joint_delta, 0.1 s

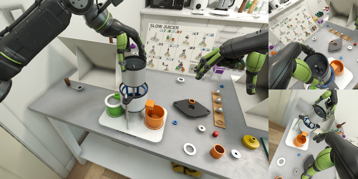R joints 112 69 -73 114 116 -83 -2, 374 -229 1127, 0 0 -100, 57 82 0, 96, tips 15 -12 123, 24 105 124, 6 106 126, -10 40 66, -22 39 60. L joints 94 26 -61 89 92 -80 30, 493 2 1119, -19 -24 -95, -77 64 -1, 79, tips 15 0 126, 24 -95 127, 6 -93 125, -10 -43 56, -22 -41 51. Torso joints 359. Base. Head 0 41. Camera 107 -1 1336, 75 0 -66, 0 -100 0

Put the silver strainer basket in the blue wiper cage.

R500502500500501500499500t500499500m500500500r500500500l500500500 L464513491533477526506485t500487501i500502501m500512499r500500500l500500500 B500500500
